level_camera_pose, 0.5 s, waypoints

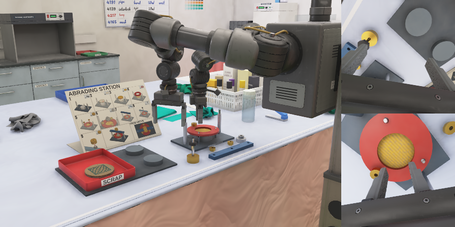R 126 489 1596, 0 100 1, 11 1 -99, 40. L -13 424 1363, 0 100 0, -93 0 37, 110. Base. Camera 596, 0 28 96, 100 2 0
R532622649500600501511501401040 L497606591500600500407500537110 B500500500

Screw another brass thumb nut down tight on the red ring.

R538623631500600500596500473040
